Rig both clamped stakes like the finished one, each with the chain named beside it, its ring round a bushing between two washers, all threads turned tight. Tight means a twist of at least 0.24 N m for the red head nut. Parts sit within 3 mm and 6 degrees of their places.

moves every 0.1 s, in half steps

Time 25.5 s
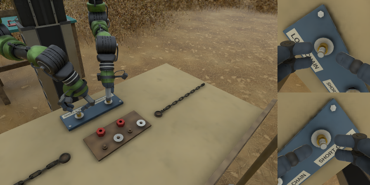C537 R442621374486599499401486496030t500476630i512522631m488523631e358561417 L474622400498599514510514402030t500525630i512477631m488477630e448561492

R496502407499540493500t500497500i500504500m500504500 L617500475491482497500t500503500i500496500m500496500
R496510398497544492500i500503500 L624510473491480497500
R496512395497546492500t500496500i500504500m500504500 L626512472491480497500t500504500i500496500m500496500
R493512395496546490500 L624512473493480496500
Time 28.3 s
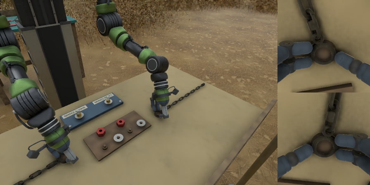C537 R441638330498600502416497554028t500477630i512522631m488522631e373561404 L530638387499600503532503405029t500523630i512477631m488478630e468558464

Rt500505500i500495500m500495500 Lt500497500i500505500m500500501
Rt500503498i500498499m500498499 Lt500499500i500501500
Rt500508495i500494497m500494497 Lt500494497i500504498m500505498
Rt500514491i500490494m500490494 Lt500489493i500508495m500509495
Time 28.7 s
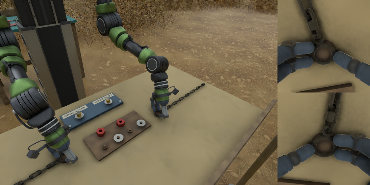C537 R441638330498600502416497554025t500479629i512521631m488521631e373561404 L530637387499600503532503405026t500522630i512479631m488478631e468558464

Rt500515491i500488494m500488494 Lt500491495i500507496m500508496
R497498503t500512494 L499498501t500492496i500507496m500508496
R499490501m500488495 L499490501i500508497
R499478504 L494478503t500491496i500509496m500509496
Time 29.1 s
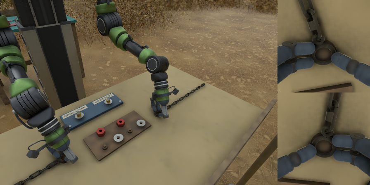C537 R441637330498600502416497554021t500481628i512519630m488520630e373561404 L530637387499600503532503405022t500519628i512480630m488480630e468558464

R493462513501500499500i500489495 L486462509499500501500m500509497
R486452528503500494500 L470452519494500503500t500490495
R474454553508500483500 L445456536487500510500i500509496
R463462575514500472500t500514493i500489495 L421466555480498514500
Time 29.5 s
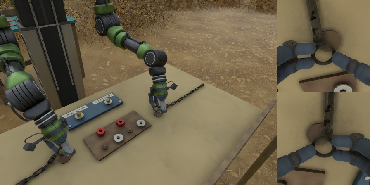C537 R439631334501600503416499554021t500481628i512519630m488519630e370562408 L526631389498600500532501405022t500519628i512481630m488480630e464560469

R454470595519500463500 L402476566476498519500t500488494i500510495m500509496
R453474605521500459500 L393480572473498519500t500487493i500511495m500510496
R463478606521500459500 L390482572472498520500i500511494
R478482605518500462500 L389484570472498520500
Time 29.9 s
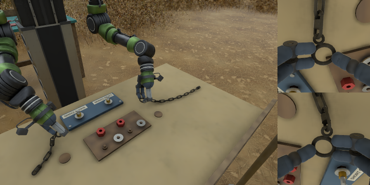C537 R432626350523596514417512554021t500481629i512519630m488519630e359561424 L509627400487598485533490406022t500519628i512481630m488480630e449562485

R502488606514500474500 L387486560473496521500i500512494m500511495
R524492607 L386488548473496521500
R539496597 L381490524482498516500
R543498582 L380492500489500509500
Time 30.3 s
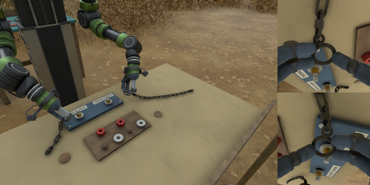C537 R435624368533592520419517555021t500481629i512519630m488519630e350558433 L490625408477593471537481409021t500519628i512481630m488481630e435559498

R540500559 L391496480
R533502541 L408500468
R523502522 L435502467
L456502471
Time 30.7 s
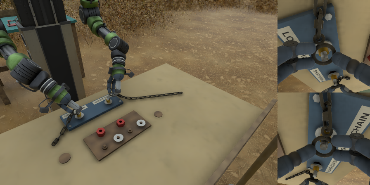C537 R440625376533592520419518555021t500481629i512519630m488519630e345557431 L475624405476592469537480409021t500520629i512481630m488481630e435557508

L474502480
hold
hold
hold
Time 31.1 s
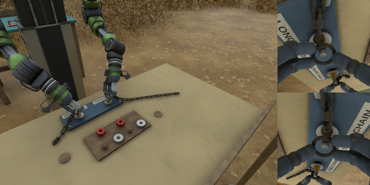C537 R442625377533592520419518555021t500481629i512519630m488519630e345557431 L470625402476592469537480409021t500520629i512481630m488481630e437557508

hold
hold
hold
R494508503496500504500 L499506504504500496500
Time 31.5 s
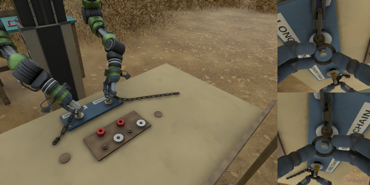C537 R442625377533592520419518555021t500481629i512519630m488519630e345557431 L470625402475592469537479409021t500520629i512481630m488481630e437557508

R493516504493500507500 L497514506507500493500
R494522506490500510500 L496520504508500489500
R499520504489500511500 L496520501510500487500
R500516503 L497518500
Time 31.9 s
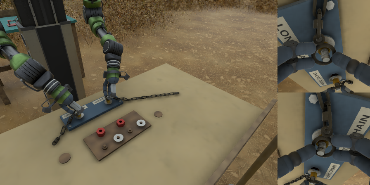C537 R441628377529594516418516555021t500481629i512519630m488519630e344557429 L470628402480594473536482408021t500520629i512481630m488481630e439557509

R501514501494500506500t500511495i500491496m500491497 L497514500506500494500t500489495i500509495m500508497
R500512500497500503500t500504498i500497499m500497499 L499512501t500496498i500503498m500503499
R499508501t500499500i500501500m500501500 L499508501t500501500i500499500m500499500
R499504501t500498500i500503500m500503500 Lt500502500i500498500m500498500
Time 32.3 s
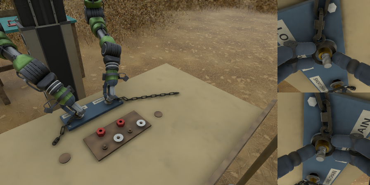C537 R441630377526596513417515554020t500482628i512518630m488518630e344557428 L470630402483595476535483408022t500520629i512481630m488481630e440558509

Rt500494500i500506500m500505500 Lt500504500i500496500m500496500
Rt500491500i500509500m500508500 Lt500508500i500491500m500492500
Rt500492500 Lt500507501m500493501
Rt500495501m500505501
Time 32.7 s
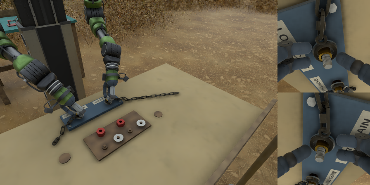C537 R441630377526596513417515554036t500473629i512526630m488525630e344557428 L470630402483595476535483408035t500526629i512474630m488474630e440558509

hold
Lt500501500
Lt500501500
hold
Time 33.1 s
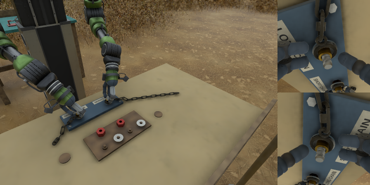C537 R441630377526596513417515554040t500471630i512528630m488528631e344557428 L470630402483595476535483408039t500529630i512472630m488472631e440558509

hold
R500484500500496500500 L500484500500504500500
R500466500500492500500 L500468500500508500500
R504446496499484501500 L507448496501512499500
R515440490497478503500t500499500i500501501m500501500 L515440487503514497500t500501500i500499501m500499500
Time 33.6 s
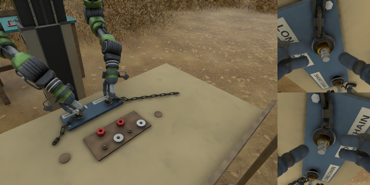C537 R441627377526596514416515552040t500471630i512528630m488528631e344557429 L470627402482595476533483407040t500529630i512472630m488472631e440558508

R541454476493472504500 L539452466507512493500
R565476463489466509500 L565474443513508490500t500501500m500498500
R584494451487460510500i500501500m500501500 L586494427517506486500t500501500i500499500m500499500
R593502445486458514500t500499500 L593504420518504484500t500501500m500499500
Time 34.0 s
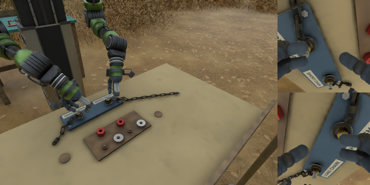C537 R449620372519597513407514534041t500470630i512529631m488529631e353560422 L479620395486597483526487404042t500530630i512471631m488471631e444560498

R597504444486458514500 L594506418518502484500
R597504444485458513500t500499500i500501500m500501500 L593506420518502484500t500501500i500499500m500499500
R594502447485458513500 L590506423518502484500t500501500
R590502448485460513500t500499500i500501500m500501500 L584508428518502481500m500499500
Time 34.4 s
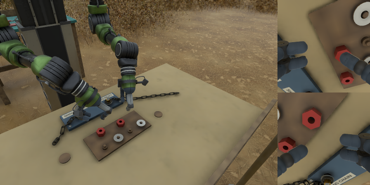C537 R464622363510599509401508512043t500469630i512529631m488529631e372562408 L493622383493599493524494403043t500531630i512470631m488470631e454562478

R582504454485460513500m500501500 L574518436514502486500
R570508460486462511500 L563528447
R563518464490472507500 L546532461
R559526465494484503500 L532528476
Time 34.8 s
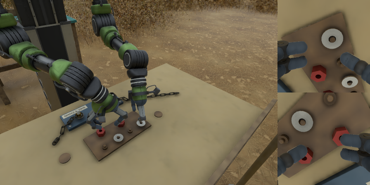C537 R478623354500600501401500487044t500469630i512530631m488530631e388558398 L507626371500600501522501403044t500531630i512470631m488470631e462559464

R549530473 L515518487
R537528480
R520520488
hold
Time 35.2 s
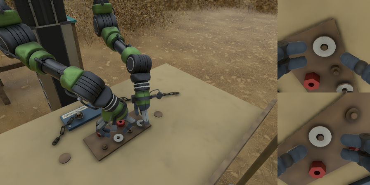C537 R486628350500600500401500484045t500469630i512530631m488530631e397555393 L509629370500600500522500403044t500531630i512470631m488470631e463559461

hold
hold
hold
R500510500 L499512501
R503522500 L499524501
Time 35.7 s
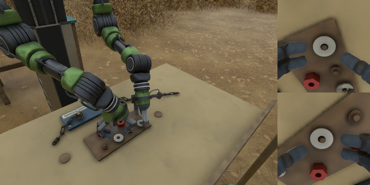C537 R486629350500600500401500484045t500469630i512530631m488530631e397555392 L509629370500600500522500403044t500531630i512470631m488470631e463559461

R503526500 L499528501
R503524500t500504500i500496500m500496500 L499524501t500496500i500504500m500504500
R500516500t500505500i500495500m500495500 L497516500t500495500i500505500m500505500
R499512501t500505500i500495500m500495500 L497510500t500495500i500505500m500505500
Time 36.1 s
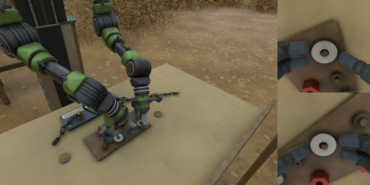C537 R487634350500600500401500484039t500471630i512527631m488528631e399554391 L509634370500600500523500403039t500528630i512473631m488472631e464558461

Rt500505500i500495500m500495500 Lt500495500i500505500m500505500
Rt500505500i500495500m500495500 L499502501t500495500i500505500m500505500
Rt500505500i500495500m500495500 Lt500495500i500505500m500505500
Rt500505500i500495500m500495500 Lt500495500i500505500m500505500
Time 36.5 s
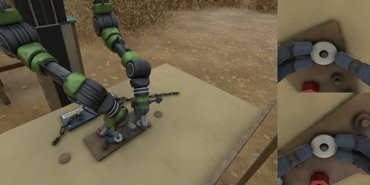C537 R487634350500600500401500484028t500477630i512522631m488522631e399554391 L509635370500600500522500403028t500523630i512478631m488478631e464558460

Rt500500499i500498500m500499500 Lt500500499i500501500m500505500
Rt500503498i500497498m500497498 Lt500497498i500503498m500502499
Rt500504498 Lt500497498m500502498
Ri500496498m500496498 Lt500495498i500503498m500503498
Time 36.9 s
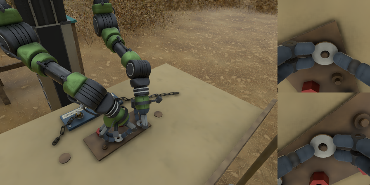C537 R487634350500600500401500484025t500479628i512520631m488521631e399554391 L509634370500600500522500403024t500522629i512480630m488480631e464558460

Rt500505499 Lt500494498i500504499
R499498501t500505498 L499498501m500504499
R499488501i500495498m500495498 L499490501t500493498i500505499
R497478503t500506497 L497478503t500493497i500506498m500505498
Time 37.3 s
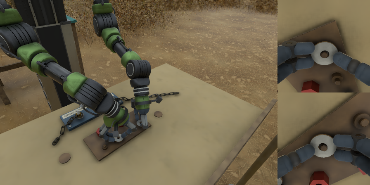C537 R487634350500600500401500484025t500479629i512521630m488521630e399554391 L509634370500600500522500403024t500521629i512480631m488480631e464558460

R489462509500504500500 L490462507m500506497
R475452517500508500500t500507496i500494498m500494498 L479452519500502500500t500492496i500507497m500507497
R447454532499518499500 L455454537497506500500t500491496
R421462549500530497500t500509495i500493497m500493497 L433462557497510500500
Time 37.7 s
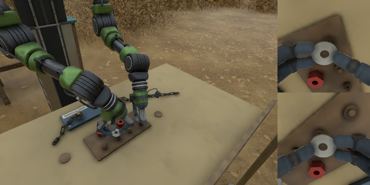C537 R483627352500600500401500488025t500479629i512521630m488521631e393557395 L506628372500600500521500402024t500521629i512480631m488480631e461560465

R400470562500538497500 L414470570497514500500i500508496
R392472568500542494500 L406474576496514499500t500490495i500509496m500508497
R389474568499542496500t500510495i500492497m500491497 L403476579496516499500
R392478565499542496500 L405478580497514500500
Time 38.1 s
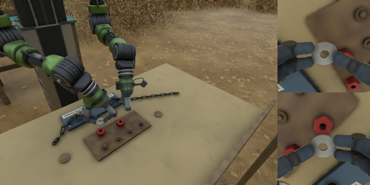C537 R469623361503600499400503508024t500479629i512521630m488521631e373562408 L494623382501600498515497401024t500521629i512480631m488480631e452562481

R396484563500534497500 L406482579497512500500
R400490562501526499500 L410490574499508501500
R409498556 L420498567499506501500
R420504550500506500500 L431504556
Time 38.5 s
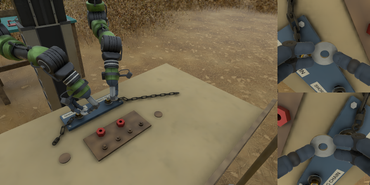C537 R450621372504600499404505528024t500479629i512521631m488521631e354561418 L476621396501600496508496400024t500521629i512480631m488480631e446561497

R441512537 L451512541
R462518524 L469518526
R482516510 L485516513
R493510504
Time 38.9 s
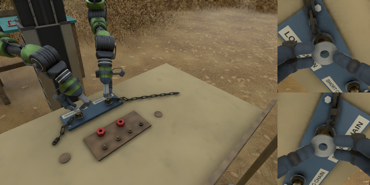C537 R442623377504600499404505528024t500479629i512521631m488521631e346559422 L470623402500600496507496400024t500521629i512480631m488480631e445559504

hold
hold
hold
R499500501
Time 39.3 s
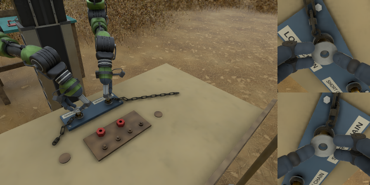C537 R441624377504600499404504528024t500479629i512521631m488521631e346559422 L470624402500600496507496400024t500521629i512480631m488480631e445559504

L500500503
R500504500 L501502501
R500506500 L501504501
R500508500 L500508500
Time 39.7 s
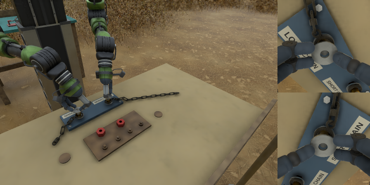C537 R442624377504600499404504528024t500479629i512521631m488521631e346559422 L470624402500600496507496400024t500521629i512480631m488480631e445559504

R499510501 L499510501
R499508501 L499508501
hold
hold
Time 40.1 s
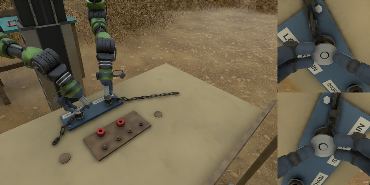C537 R442626377504600499404504528024t500479629i512521631m488521631e346559422 L470625402500600496507496400023t500521629i512481630m488479631e445559504

hold
R497508500 L497508500
R497516500t500508496i500494498m500493496 L497516500t500492496i500505498m500507497
R497518500t500503499i500498499m500498499 L497518500t500497499i500502499m500502499
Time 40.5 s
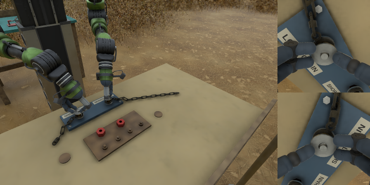C537 R441627377504600499404504528024t500479629i512521631m488521631e346559422 L470627402500600496507496400023t500521629i512481630m488479631e445559504

R499514501t500499500i500501500m500501500 L497514500t500501500i500499500m500499500
Rt500498500i500502500m500502500 Lt500502500i500498500m500498500
Rt500496500i500504500m500504500 Lt500504500i500496500m500496500
Rt500495500i500505500m500505500 L499500501t500505500i500494500m500495500
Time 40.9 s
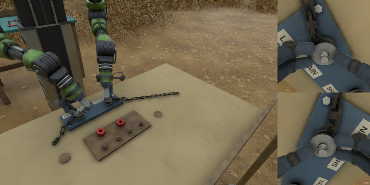C537 R441629377504600499404504528028t500478629i512522631m488522631e347559422 L470628402500600496507496400027t500522629i512480630m488478631e445559504

R499496501t500495501i500505500m500505500 Lt500505500i500494500m500495500
R499488501i500503500 L500492503t500504500i500495500
R500474500 L500482503
R506460497500498500500t500499500m500501499 L499470501
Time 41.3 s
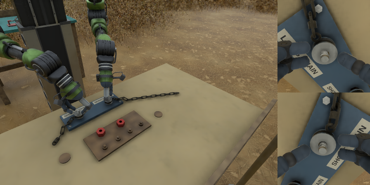C537 R441627377504600499404505528037t500473630i512527631m488527631e346559422 L470627402500600496507496400037t500528629i512474630m488473631e445559504

R510450493500494500500t500498500i500501500 L499460501
R518460487500482500500 L499460501
R522478483500470503500 L499464501
R531494477500460503500 L499476501
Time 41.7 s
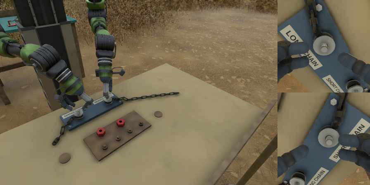C537 R444621375504600499402504520039t500471630i512528631m488527630e349560421 L470621402500600496507496400038t500528629i512473630m488473631e445559505

R537502474500456503500i500501500m500501500
R539504471499454501500 L500496500
R539504471499454501500t500499500m500501500
R539504471500452500500
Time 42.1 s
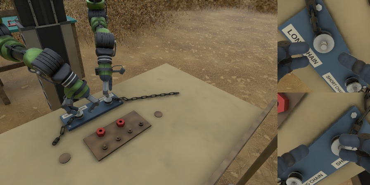C537 R450621371503600499400503494040t500471630i512528631m488528630e359561417 L470620402500600496507496400038t500528629i512473630m488473631e445559505

R539504471501454501500t500499500i500501500m500501500
R539504471500454503500
R539504471499454501500t500499500m500501500
R535504473499454501500
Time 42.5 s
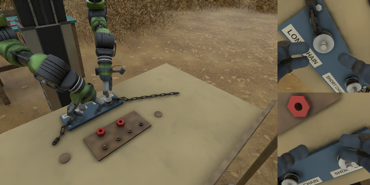C537 R457622366502600500405501468042t500470630i512529631m488529630e369562410 L470620402500600496507496400038t500528629i512473630m488473631e445559505

R532504476499454501500t500499500i500501500m500501500
R528506480500454503500
R525508483500456503500
R529516479501466501500
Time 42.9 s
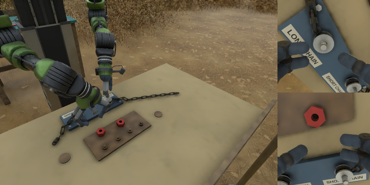C537 R462623362500600500417500444043t500469630i512530631m488530630e378561403 L470620402500600496507496400038t500528629i512473630m488473631e445559505

R535526473500478500500
R534532474500488500500
R528534480
R515524490
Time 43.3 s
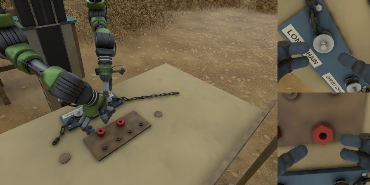C537 R468628357500600500424500435044t500469630i512530631m488530630e386559397 L470620402500600496507496400038t500528629i512473630m488473631e445559505

hold
hold
hold
R499508501
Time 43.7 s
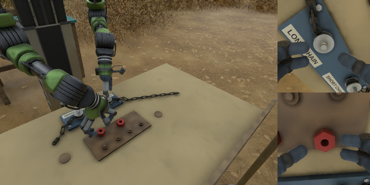C537 R469630357500600500424500435044t500469630i512530631m488530630e387558396 L470620402500600496507496400038t500528629i512473630m488473631e445559505

R499520499
R499526499
R500524500t500504500i500496500m500496500
R499516501t500505500i500495500m500495500
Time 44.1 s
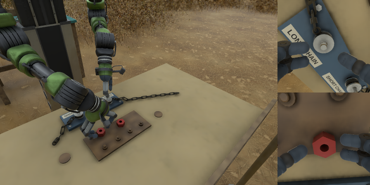C537 R469633357500600500424500435043t500469630i512530631m488530630e388558396 L470620402500600496507496400038t500528629i512473630m488473631e445559505

R499512501t500505500i500495500m500495500
Rt500505500i500495500m500495500
Rt500505500i500495500m500495500
Rt500505500i500495500m500495500
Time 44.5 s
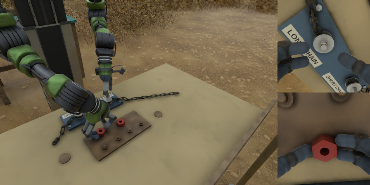C537 R469635357500600500424500435031t500476630i512524631m488524630e388558395 L470620402500600496507496400038t500528629i512473630m488473631e445559505

Rt500505500i500495500m500495500
Rt500499500i500495500m500495500
Rt500501500i500499500m500499500
Rt500505497i500498498m500498498
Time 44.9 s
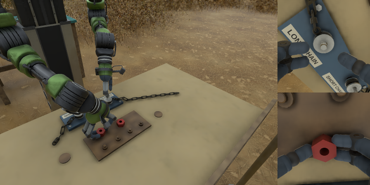C537 R469635356500600500424500435025t500478630i512519631m488519631e388558395 L470620402500600496507496400038t500528629i512473630m488473631e445559505

Rt500510495i500496497m500496497
Rt500512493i500493496m500493496
R499496501t500510495
R499488501m500492497
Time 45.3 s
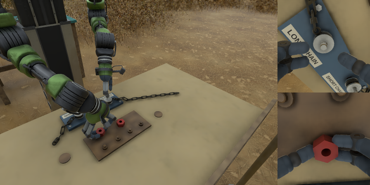C537 R469635357500600500424500435022t500481628i512519630m488520630e388558396 L470620402500600496507496400038t500528629i512473630m488473631e445559505

R497476503i500492497 L500500500
R492458506500502500500t500507497i500493497m500493497 L506500489
R485446513500504500500t500505499i500494498m500494498 L514502474t500501500i500499500m500499499
R473448521499516501500t500506498m500493497 L522504455501498499500
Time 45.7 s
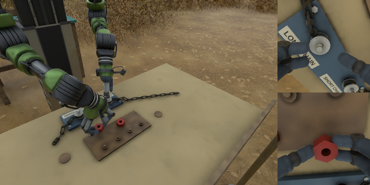C537 R468629358500600500423500437022t500480629i512519631m488520630e386559397 L472620399500600496507496400039t500528629i512473630m488473631e445560503

R462458530499530504500t500507497i500493497 L531506437503498500500t500502500i500498500m500498500
R451468539497542506500t500509496m500492497 L539508420503498500500m500499500
R442472544496546507500i500492496m500492496 L547510409503498500500t500502500i500498500m500498500
R440474547496546507500 L550512403506498500500
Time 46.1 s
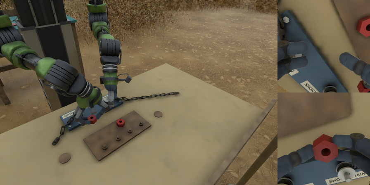C537 R459623364496600498410496456022t500481629i512519631m488520630e376561405 L478622386500600498508498400042t500530629i512471630m488471630e449562489

R440476547496546507500 L550516403
R442480544497544506500 L544522415503498500500
R442486544497538506500 L535530430
R441492546499526504500 L525534452
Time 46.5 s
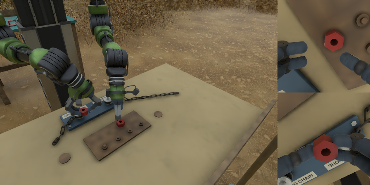C537 R450620371493600498403492479022t500481629i512519631m488520630e364562413 L486626372500600500509500400044t500531629i512470630m488470630e455561472

R440500547 L517532469
R451508539 L510522484
R468516527 L503510494
R483514514
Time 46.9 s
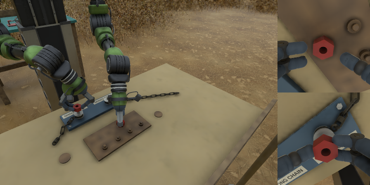C537 R442622377492600498402492482022t500481629i512519631m488520630e355561418 L487630369500600500509500400044t500531629i512470630m488470630e457560467

hold
hold
hold
hold
